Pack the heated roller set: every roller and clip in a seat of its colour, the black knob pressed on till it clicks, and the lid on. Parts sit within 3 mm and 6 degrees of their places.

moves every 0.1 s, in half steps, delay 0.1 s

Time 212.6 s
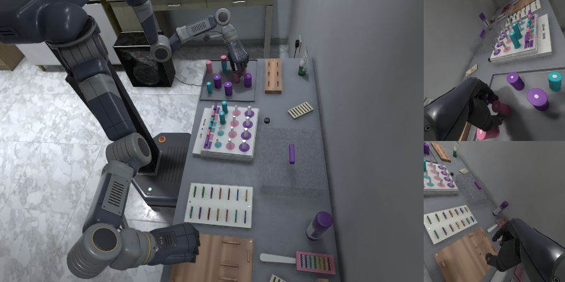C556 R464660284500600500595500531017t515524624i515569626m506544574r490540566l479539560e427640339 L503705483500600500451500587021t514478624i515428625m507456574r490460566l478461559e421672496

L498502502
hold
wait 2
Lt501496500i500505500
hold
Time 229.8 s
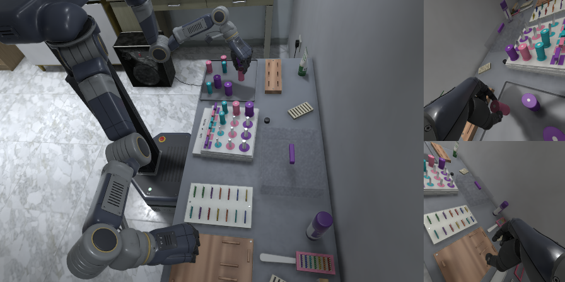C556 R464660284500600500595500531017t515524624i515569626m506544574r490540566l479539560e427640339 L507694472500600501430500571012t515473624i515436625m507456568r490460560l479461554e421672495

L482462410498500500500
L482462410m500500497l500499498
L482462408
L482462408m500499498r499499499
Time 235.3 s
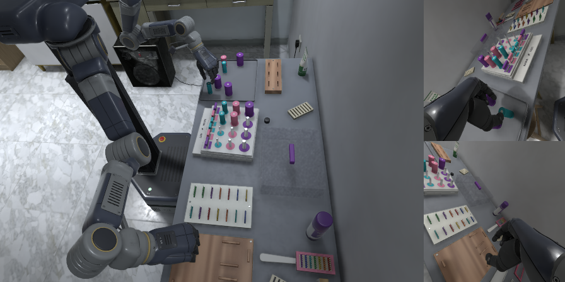C556 R463660284500600500595500531017t515524624i515569626m506544574r490540566l479539560e427640339 L471699468500600500430501571019t516477624i515429626m506456574r490459566l479460559e387667517

L496504506
hold
hold
hold
L498508502t500499500i500503499
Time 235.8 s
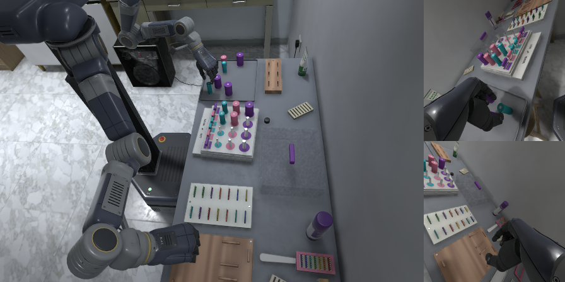C556 R464660284500600500595500531017t515524624i515569626m506544574r490540566l479539560e427640339 L471700469500600500430500571019t516477624i515429626m506456574r490459566l479460559e385666518

L498518502t500493499i501508498m500500499r500500499l500500499
L498526502t500498500i500503500m499500500r500501500l500500501
L498526502t500493499i500507499m500500498r500500499l500500499
L498520502t499502501i499497501m500500501r500500501l500500501
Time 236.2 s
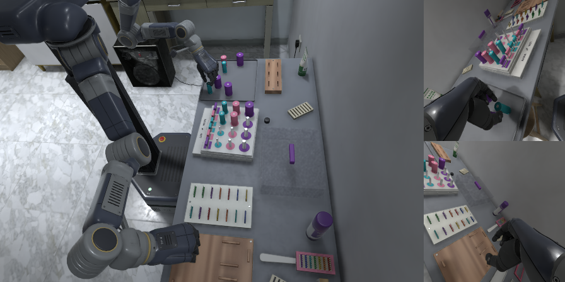C556 R464660284500600500595500531017t515524624i515569626m506544574r490540566l479539560e427640339 L471704469500600500430500571013t516473624i516434625m506456574r490460565l479461559e384666518

hold
L498502502
hold
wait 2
Lt500494500i500505500
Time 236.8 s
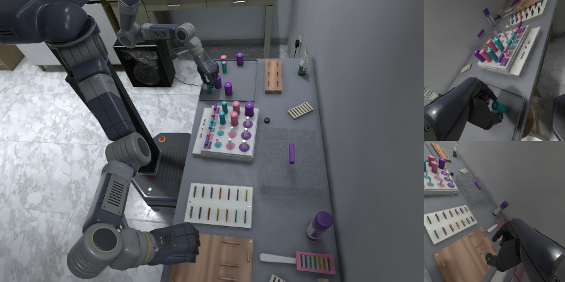C556 R464660284500600500595500531017t515524624i515569626m506544574r490540566l479539560e427640339 L471706469500600500430500571016t515475625i515432625m506456575r490460566l479461560e384666519

hold
Lt500494500i500505500
Lt500495500i500505500
Lt500496499i500504499m500500499
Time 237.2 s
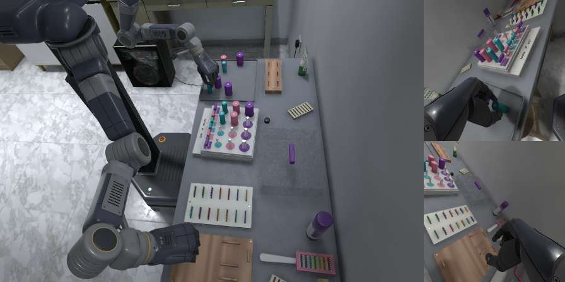C556 R464660284500600500595500531017t515524624i515569626m506544574r490540566l479539560e427640339 L471706469500600500430500571009t515470625i515436626m506456575r490460566l479461560e384666519

L500496500t501490497i502511497m500500497r500500498l500500498
L500482500t502484494i503516494r500500497l501500497
L500462494t502483494i503517494m500500497
L503446472t502482494i503518494m500500497r500500497l501499497
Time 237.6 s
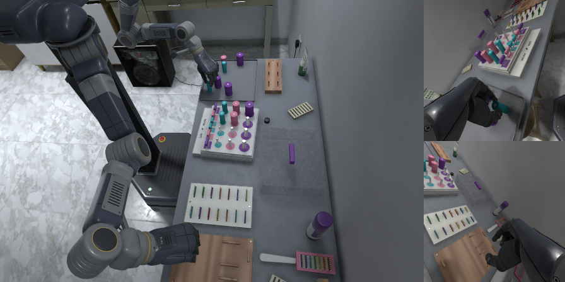C556 R464660284500600500595500531017t515524624i515569626m506544574r490540566l479539560e427640339 L471703468500600500430500571007t515469624i516438625m506456572r490460564l479460558e384666518

L507440446m500500497r500500497
L512450426i502517494m500500497l500500498
L514462414m500500497r500500497l500500498
L514466410
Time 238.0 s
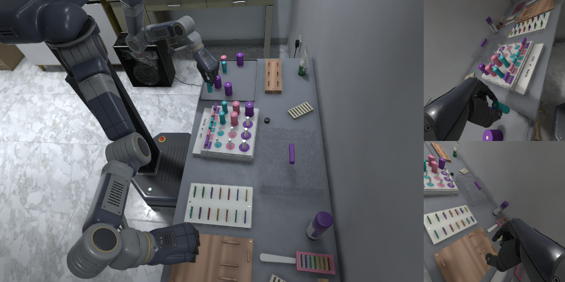C556 R464660284500600500595500531017t515524624i515569626m506544574r490540566l479539560e427640339 L473692455500600500430500571007t515469624i515438625m506456568r490460561l479460555e394670513

L514466408m500500497r500499497l500499498
L514468408
L514468410m500500497r500499498l500499498
L514468410
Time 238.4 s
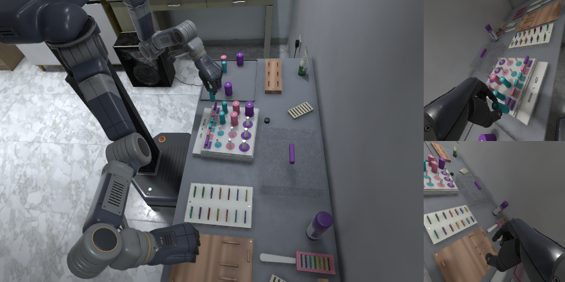C556 R464660284500600500595500531017t515524624i515569626m506544574r490540566l479539560e427640339 L477685434500600500430500571007t515469624i515438625m507456565r490459558l479459553e410673501

L514468410
L514466410m500499499r499499499
L514470412
L512490416
